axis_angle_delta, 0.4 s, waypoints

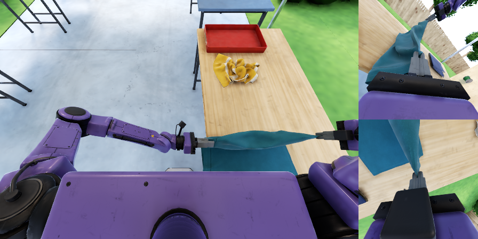R 282 -559 235, 31 0 -95, 95 0 31, 3. L 278 -142 148, -1 -100 -4, -83 -1 55, 3. Base. Head 0 64. Camera 112 0 733, 44 0 -90, 0 -100 0

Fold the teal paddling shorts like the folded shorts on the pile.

right position: -5.9 -0.1 -2.2; rotation: 0.01 -1.00 0.00 6.0; gripper: 0.1
left position: -1.4 0.1 -1.1; rotation: 0.01 -1.00 0.01 6.5; gripper: 0.0
base: 0.0 0.0 0.0
head: 0.0 -0.1
